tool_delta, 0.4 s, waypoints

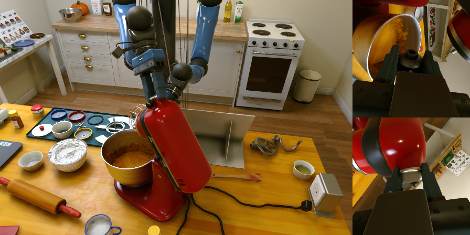R -55 370 600, 22 79 -58, 68 -55 -49, 36. L -71 557 705, -44 61 -66, -43 -79 -44, 43. Base. Camera 837, 0 60 80, 100 -1 0

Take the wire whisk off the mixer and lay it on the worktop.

R500503501500500499464 L584433456528494465490 B500500500
